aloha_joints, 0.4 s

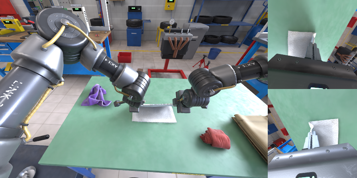R joints 112 34 -124 129 -63 -32 93, 525 -249 906, 53 -2 -85, -84 4 -53, 3. L joints 114 -9 -122 109 -61 -18 -66, 529 -7 907, 54 -3 -84, 84 -3 54, 2. Torso joints 678. Base. Head 0 42. Camera 134 0 1381, 74 0 -67, 0 -100 0
[1.996, -0.157, -2.137, 1.902, -1.065, -0.314, -1.158, 0.02, 1.950, 0.586, -2.171, 2.260, -1.108, -0.550, 1.629, 0.03, 0.678, 0.000, 0.000, 0.000, -0.001, 0.732]

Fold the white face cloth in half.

[1.930, -0.224, -2.145, 1.961, -1.182, -0.457, -0.998, 0.00, 1.886, 0.541, -2.228, 2.348, -1.149, -0.765, 1.776, 0.00, 0.679, 0.000, 0.000, 0.000, 0.000, 0.733]
